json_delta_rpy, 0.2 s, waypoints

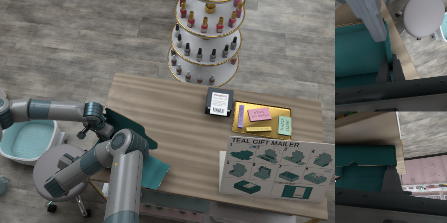R 498 146 76, 80 3 -60, 9 98 17, 0. L 574 148 17, -3 1 -100, 10 99 1, 9. Base. Camera 192 -352 1339, 42 20 -88, 40 -92 -1

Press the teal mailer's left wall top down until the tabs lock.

{"right": {"position": {"x": -1.5, "y": -5.7, "z": 24.8}, "rotation": {"roll": -0.3, "pitch": 2.4, "yaw": 0.1}}, "left": {"position": {"x": 1.0, "y": 1.3, "z": -2.9}, "rotation": {"roll": -0.1, "pitch": 0.1, "yaw": 0.3}, "grip": 0.00}, "base": {"forward": 0.0, "left": 0.1, "turn_left": 0.0}}
